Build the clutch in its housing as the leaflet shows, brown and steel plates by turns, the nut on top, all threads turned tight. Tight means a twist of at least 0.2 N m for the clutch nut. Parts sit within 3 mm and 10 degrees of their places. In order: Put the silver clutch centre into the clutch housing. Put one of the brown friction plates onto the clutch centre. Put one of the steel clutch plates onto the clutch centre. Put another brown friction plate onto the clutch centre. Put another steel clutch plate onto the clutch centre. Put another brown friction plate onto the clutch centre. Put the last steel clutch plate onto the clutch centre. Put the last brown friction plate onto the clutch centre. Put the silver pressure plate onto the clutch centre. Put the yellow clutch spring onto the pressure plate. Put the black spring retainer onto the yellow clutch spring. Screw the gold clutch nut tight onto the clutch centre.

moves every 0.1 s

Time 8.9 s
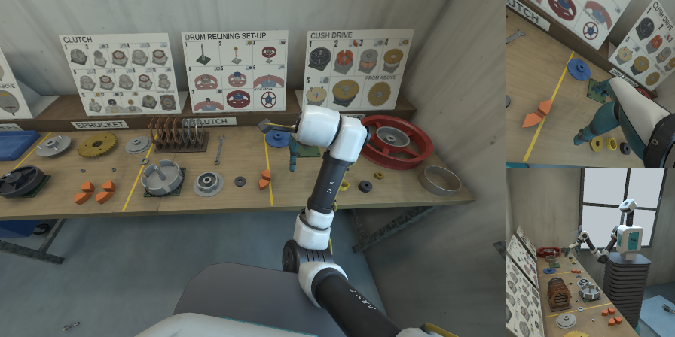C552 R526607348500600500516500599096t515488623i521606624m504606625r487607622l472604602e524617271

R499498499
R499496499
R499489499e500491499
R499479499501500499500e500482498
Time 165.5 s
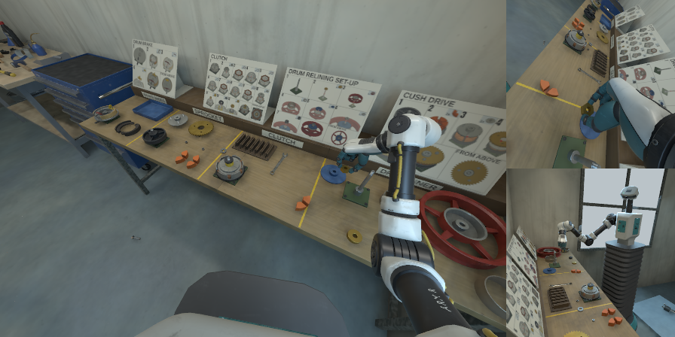C549 R577621355499600500422500562012t515528624i515565625m507545563r490542556l478542551e573608277

B514549573
B514551575
B514551575
B513549573
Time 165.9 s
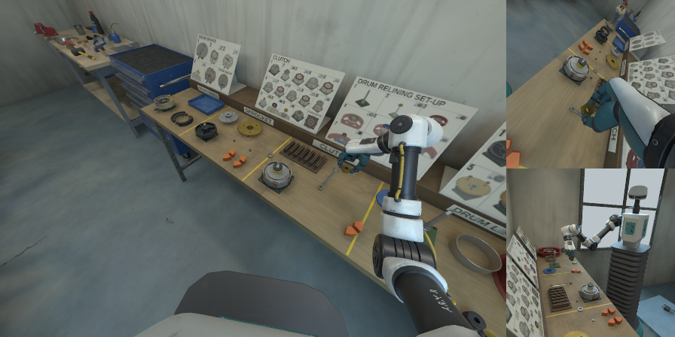C549 R577621355500600500422500562012t515528624i515565625m507545563r490542556l478542551e574608276

B512545566
B511539558
R501498497501501500500 B510532548
B507524536
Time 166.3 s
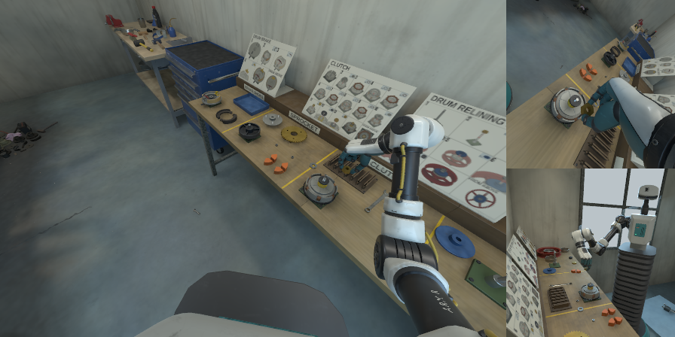C549 R579620354500600500422500563012t515528624i515565625m507545563r490542556l478542551e577608275

B505515523
B502506510
hold
hold
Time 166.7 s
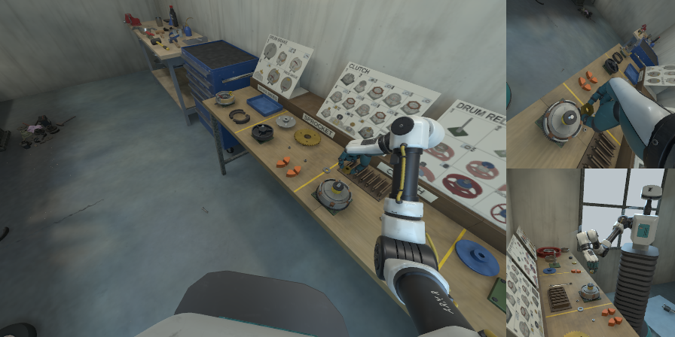C549 R578620355500600500422500563012t515528624i515565625m507545563r490542556l478542551e576608275

hold
R497498501
hold
hold
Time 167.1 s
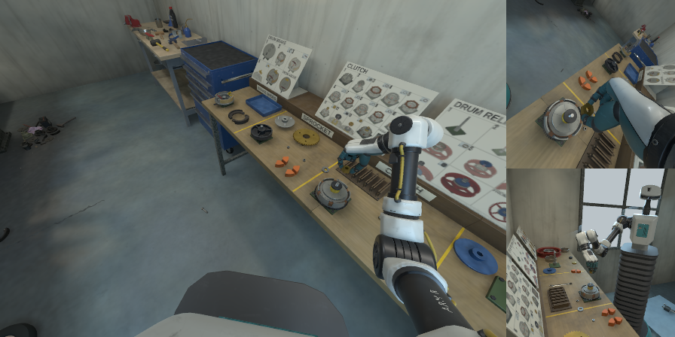C549 R578621355500600500422500563012t515528624i515565625m507545563r490542556l478542551e575608276

hold
hold
R499502499
R499508499t500510498r500501500
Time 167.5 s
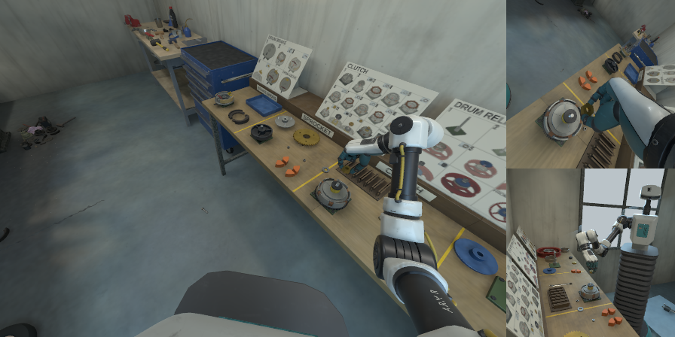C549 R578621355500600500422500563012t515528624i515565625m507545563r490542556l478542551e575608276

R498517499
R499524499
R499528499
R499527499
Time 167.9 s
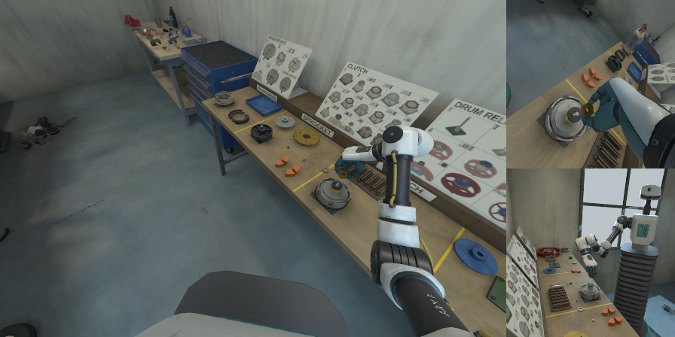C549 R578630355500600500422500563012t515528624i515565625m507545563r490543556l478542551e573611273

R499520499
R499512499
R499505500
hold
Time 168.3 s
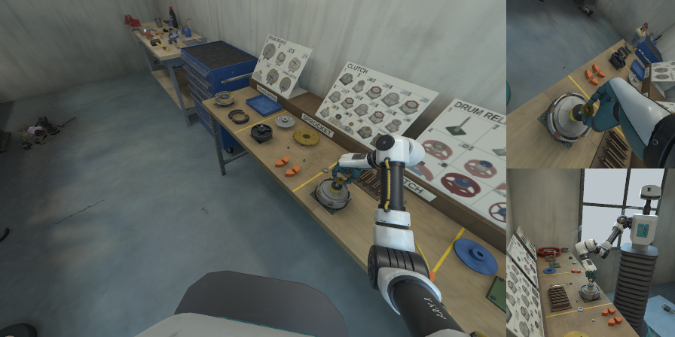C549 R578637355500600500422500563012t515528624i515565625m507545563r490543556l478542551e572613272

hold
hold
hold
R499499498499500499500
R499501498
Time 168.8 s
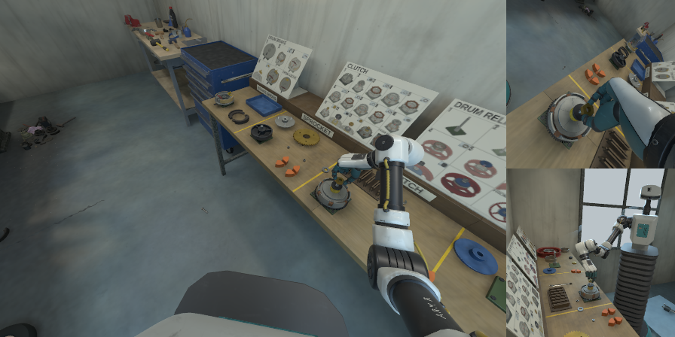C549 R578638355500600499422501563012t515528624i515565625m507545563r490543556l478542551e572613272

R498503499
R498504499499500500500
R498505498
R499505499
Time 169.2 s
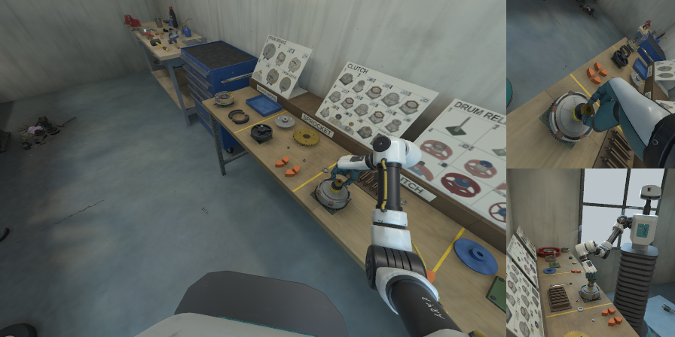C549 R578640355500600498422501563012t515528624i515565625m507545563r490543556l478542551e571613272

R499504499
R499502499
hold
hold
R500499498t501508498i501492498
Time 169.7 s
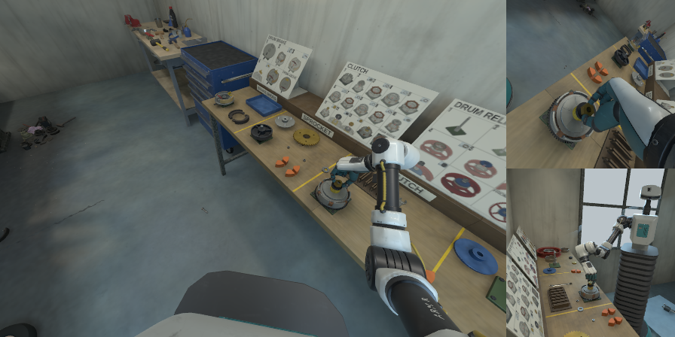C549 R578641355500600498422501563012t514528624i515565625m507545563r490543556l478542551e571613272

Rt500503499i500497499
R502499497t500499500i500501500
R503499496t500496500i500503500
R504499495501500500500t500494500i500504500
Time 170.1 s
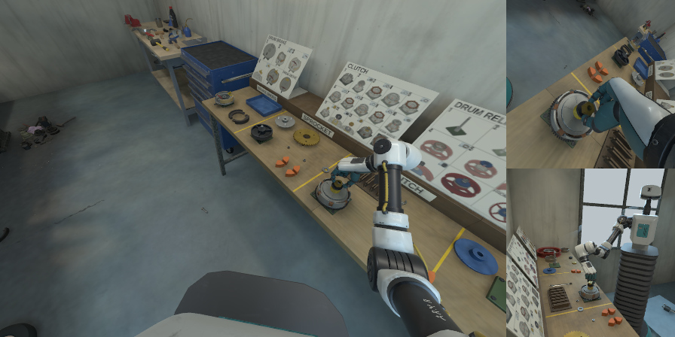C549 R579641354500600498422501563017t514526624i514571626m507545563r490543556l478542551e572613271

R505499494t500490500i500508499m500499505r500499502l500499503
R505499494i501507499m500498507r500498506
R505499495501500500500m499498507r500499504l501498506
R508499500i501500500m499500506l500499503
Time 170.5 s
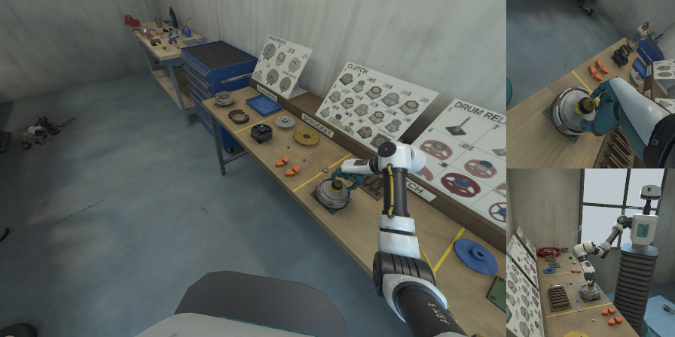C549 R581642353500600500422500563030t514518624i515582625m506543571r490541561l478540555e574614269

R512499504t501499500i501497500r500500502
R515498503i500494500l500500502
R515498499i500492500m500500501r500500502
R511498492i500491500r500500502
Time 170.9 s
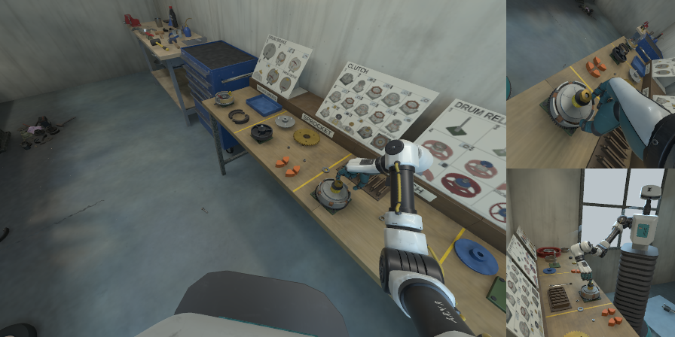C549 R587642353500600500422500563031t515517624i514582625m506543574r490541563l478540558e577611269

R506498487i501490500r500500502l501500502
R499499484i502490500r500500502
R492499484i502492500
R485499486r500499501
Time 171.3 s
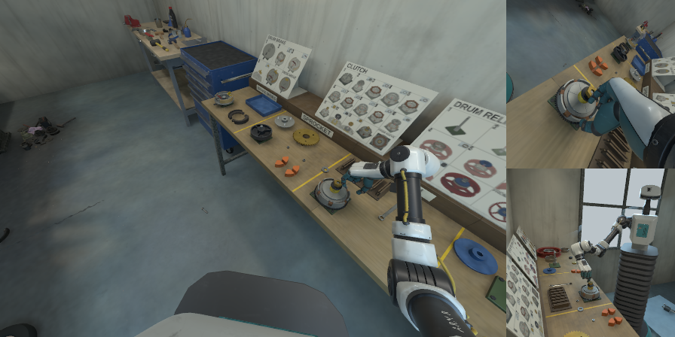C549 R587642348500600500423500563024t515517624i515569625m506543574r490541565l479539559e580613264

R481499491i501502501r500499501
R480500497i501505501
R481500502i500507501
R486499507i499509501
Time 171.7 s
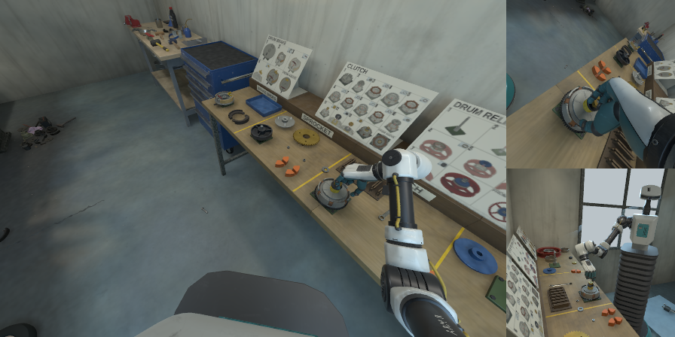C549 R581642347500600500422500563025t515517624i517571625m506543574r490540566l479539559e577616263

R492499511i499509500
R500498513i499507500
R506499513i499503500
R511498511i498501500
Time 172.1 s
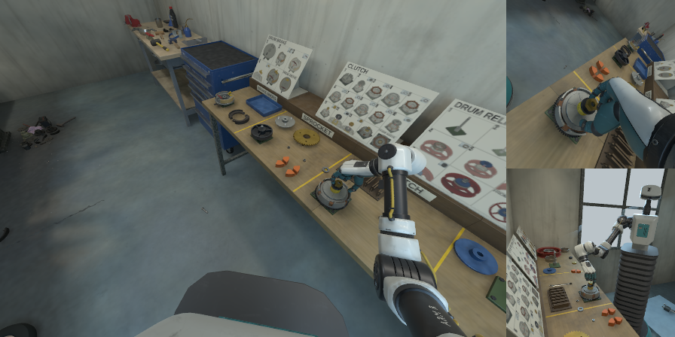C549 R581642352500600500422500563031t515517624i516582626m506543574r490540566l479539559e575614268

R514498508i498498500
R516498504i499495499
R514498499i500492499
R510498492i500491499
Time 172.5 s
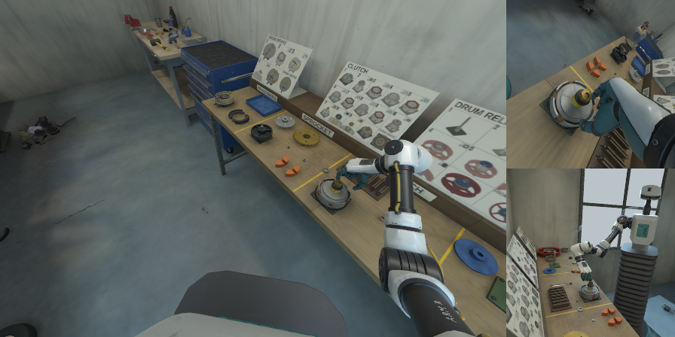C549 R587642353500600500422500563030t515517624i514581625m506543574r490540566l479539559e577611270

R506498487i501492500
R499498484i501492500
R492499483i502493500
R485499485
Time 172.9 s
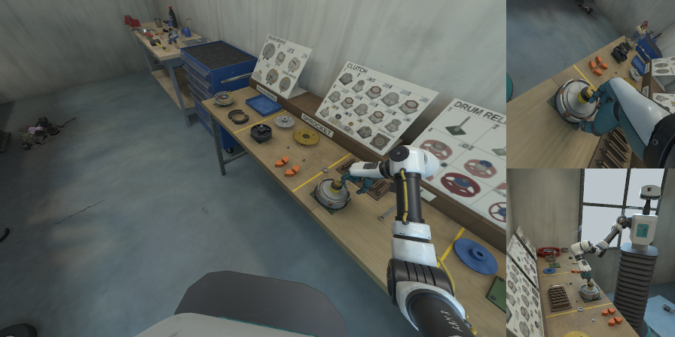C549 R587642348500600500423500563025t515517624i515570624m506543574r490540566l479539559e579613265

R481500489i501501501
R479500496i501505501
R481500502i500507501
R487499507i500509501
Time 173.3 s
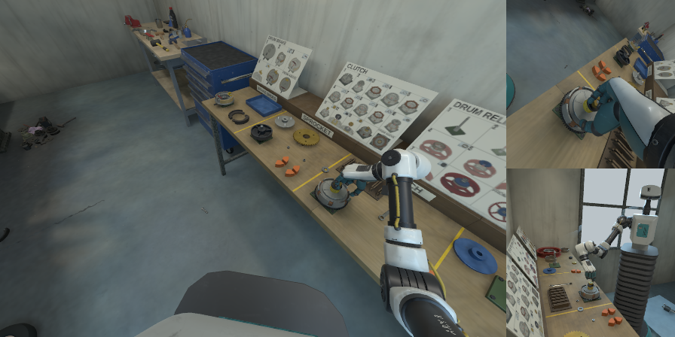C549 R580642347500600500422500563025t515517624i516571625m506543574r490540566l479539559e577616263

R493499511i499509501
R500499513i499508501
R505499513i498506500
R511498512
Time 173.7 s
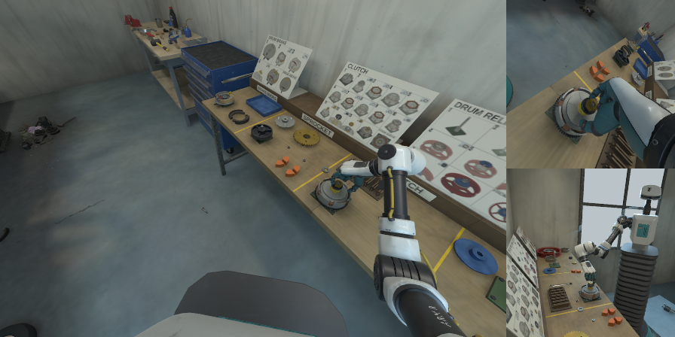C549 R581643352500600500422500563031t515517624i516583626m506543574r490540566l479539559e575615267

R515498509
R516498504i499495500
R514498498i499493500
R510498492i500491500
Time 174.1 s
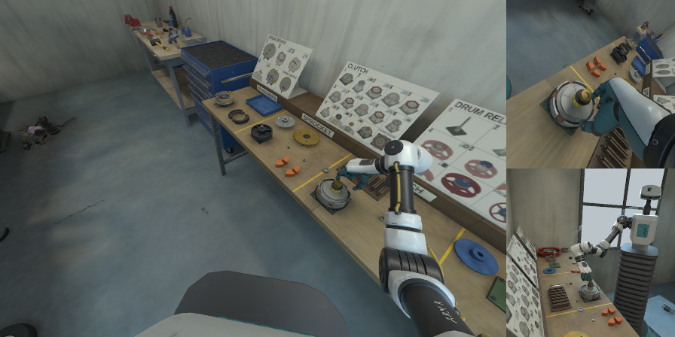C549 R587642353500600500422500563031t515517624i513583626m506543574r490540566l479539559e577611270

R505498487i501491499
R499498485i502491499
R492499483
R485499485i502497500
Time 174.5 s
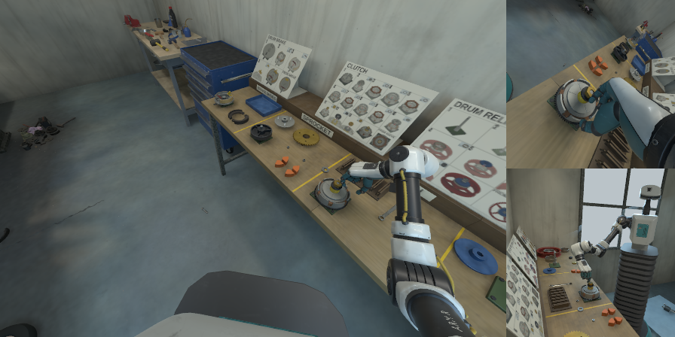C549 R587642348500600500423500563025t515517624i515571624m506543574r490540566l479539559e579613264

R481500489i501501501
R480500496i501504501
R481500502i500507501
R487500507i500509501
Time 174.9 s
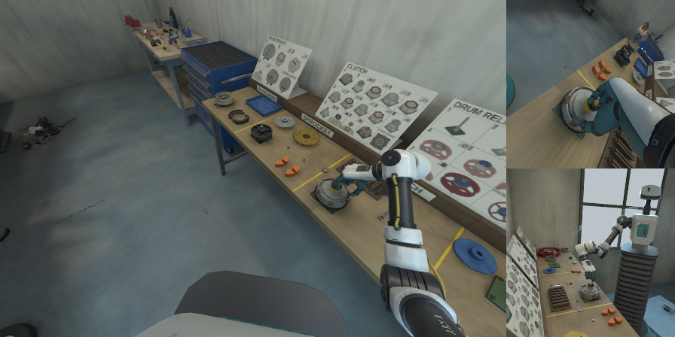C549 R580642347500600500422500563025t515517624i516571625m506543574r490540566l479539559e577616263

R493499511i499509501
R500498513i498508501
R505498513
R511498512i498503500
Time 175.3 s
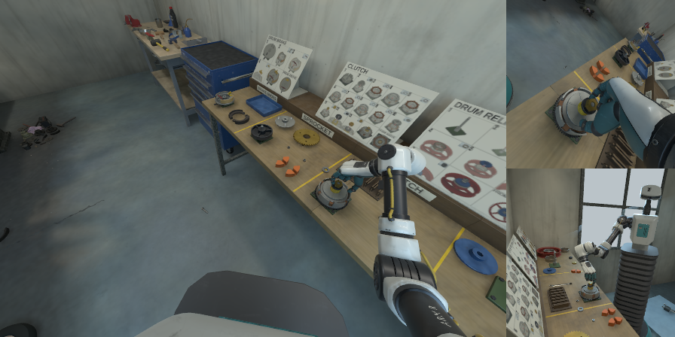C549 R581643352500600500422500563031t515517624i515582626m506543574r490540566l479539559e575615268

R515498509i498498500
R516498504i499495500
R514498498i500493499
R509498492i501492499
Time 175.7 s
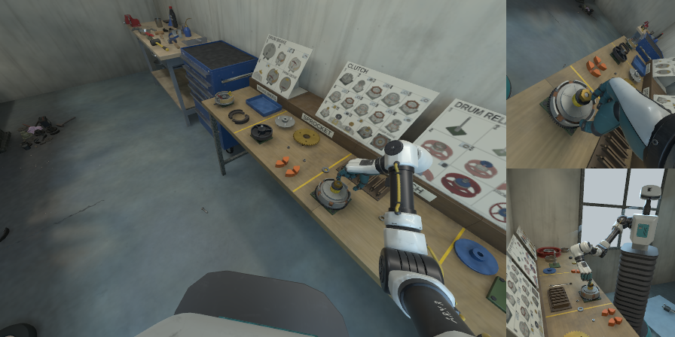C549 R587643353500600500422500563030t515517624i514580625m506543574r490540566l479539559e577611270

R505498487i501494499
R498498485i501495500
R492499484i502495500
R485499486
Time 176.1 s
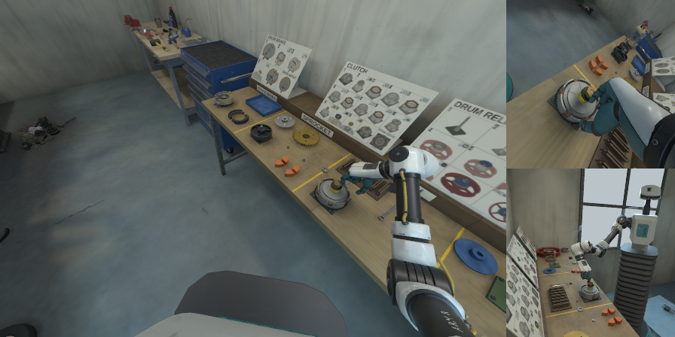C549 R587642348500600500423500563025t515517624i515571624m506543574r490540566l479539559e579613264

R481499490i501502501
R479500496i501505501
R481500502i500507501
R487499507i500509501
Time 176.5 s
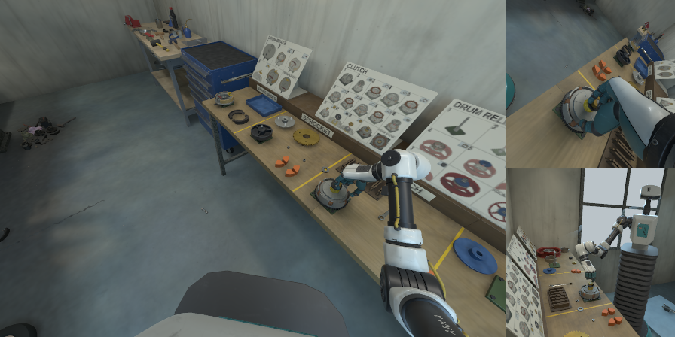C549 R580643347500600500422500563025t515517624i516572625m506543574r490540566l479539559e577616263

R492498512i499509501
R494499518
R493499522i498505500
R495498516
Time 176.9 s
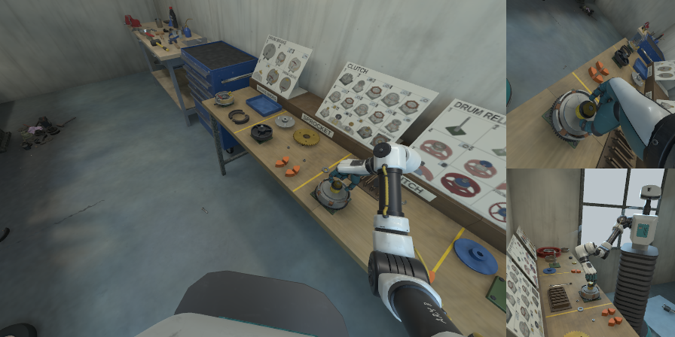C549 R578643354500600500422500563029t515517624i515580626m506543574r490540566l479539559e572614269

Ri500498500
Ri500497500
R498498498i500497500
hold
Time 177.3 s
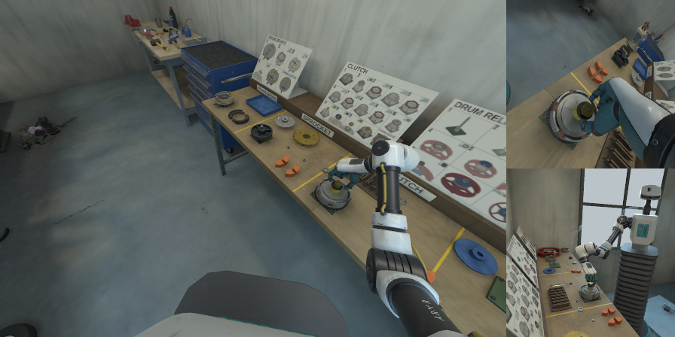C549 R578643355500600500422500563028t515517624i515577626m506543574r490540566l479539559e571614271

R502498497
R508498492
R513498492
R515498498
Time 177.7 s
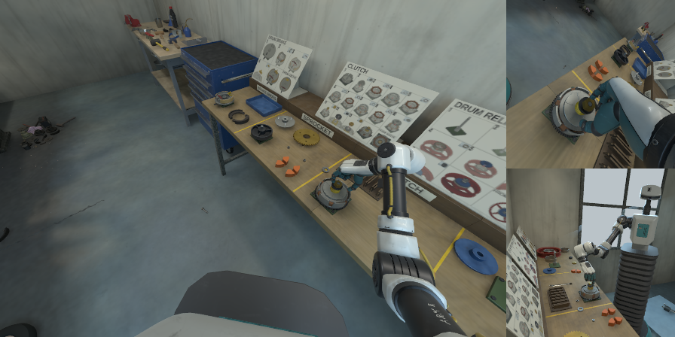C549 R582642353500600500422500563030t515517624i515581626m506543574r490540566l479539559e574614269

R516499502
R516498501i501493499
R513499496i501491499
R508498490i501490499
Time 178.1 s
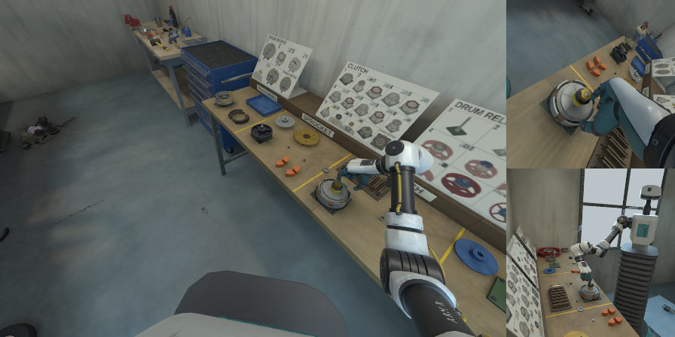C549 R587643353500600500422500563030t515517624i514580625m506543574r490540566l479539559e577611269

R502498485i501491499
R496498483i502492500
R489499484
R483500487i501500501
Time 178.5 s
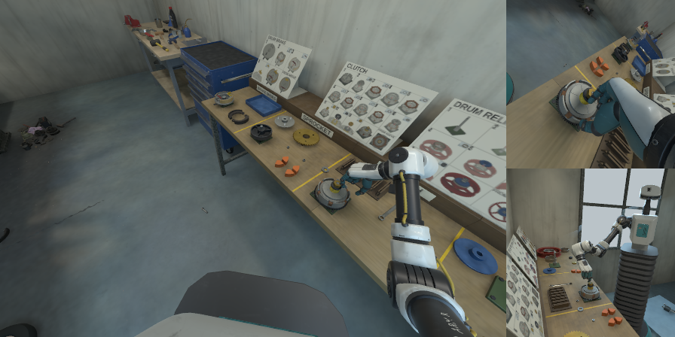C549 R586642348500600500422500563024t515517624i516569625m506543574r490540566l479539559e579614264

R480499491i500503501
R479499492i500505501
R481499499i499507501
R484499510i499504500
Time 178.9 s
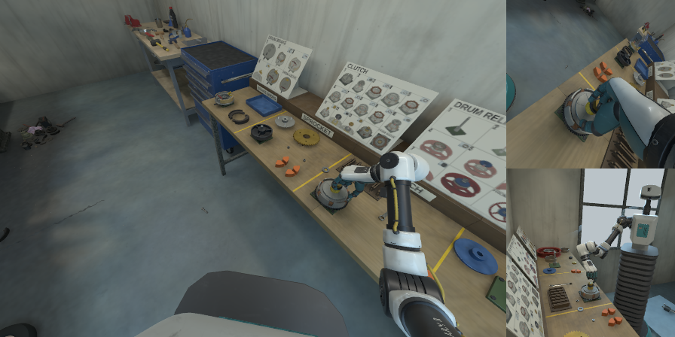C549 R578643346500600500422500563027t515517624i516575626m506543574r490540566l479539559e576617261

R490498521
R498498525
R502498520
R502498509
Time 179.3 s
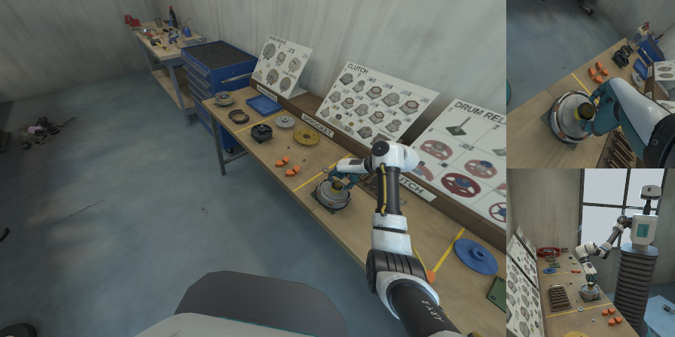C549 R578643355500600500422500563027t515517624i515576626m506543574r490540566l479539559e571614270

hold
hold
hold
R499499500500505500500t500505500i500495500
